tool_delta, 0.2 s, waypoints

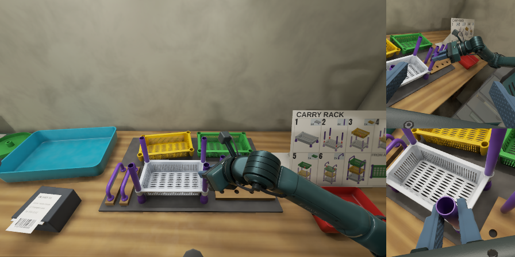R 38 405 328, -47 70 54, 75 0 66, 19. L -273 170 120, 83 25 49, 55 -22 -81, 110. Base. Head 0 36. Camera 1352, 0 59 81, 100 0 0

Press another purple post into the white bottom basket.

R494500506500500500491 L500500500 B500500500 E504500
